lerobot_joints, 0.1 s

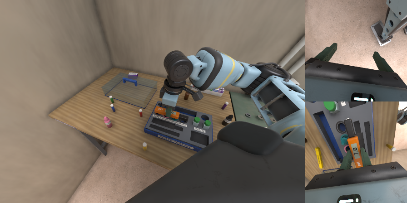R joints 110 56 -73 126 91 -101 30, 413 -238 921, -1 0 -100, -64 77 0, 27. L joints -16 8 -5 66 -55 0 -157, 1 290 350, 33 -2 -94, -63 -75 -21, 110. Torso joints 366. Base. Camera 200 -38 1269, 62 -33 -71, -48 -88 0
{"right_j1.pos": 110.3, "right_j2.pos": 55.6, "right_j3.pos": -72.5, "right_j4.pos": 126.1, "right_j5.pos": 91.4, "right_j6.pos": -101.2, "right_j7.pos": 30.0, "right_grip.pos": 25, "left_j1.pos": -15.7, "left_j2.pos": 8.2, "left_j3.pos": -5.3, "left_j4.pos": 65.7, "left_j5.pos": -55.1, "left_j6.pos": -0.2, "left_j7.pos": -156.7, "left_grip.pos": 100, "t1.pos": 366.4, "forward.pos": 0.0, "left.pos": 0.0, "turn_left.pos": 0.0}

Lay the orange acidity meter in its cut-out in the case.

{"right_j1.pos": 106.5, "right_j2.pos": 53.8, "right_j3.pos": -74.7, "right_j4.pos": 127.8, "right_j5.pos": 86.9, "right_j6.pos": -98.4, "right_j7.pos": 33.0, "right_grip.pos": 20, "left_j1.pos": -15.7, "left_j2.pos": 8.2, "left_j3.pos": -5.2, "left_j4.pos": 65.7, "left_j5.pos": -55.1, "left_j6.pos": -0.1, "left_j7.pos": -156.7, "left_grip.pos": 100, "t1.pos": 366.3, "forward.pos": 0.2, "left.pos": -0.1, "turn_left.pos": 0.0}
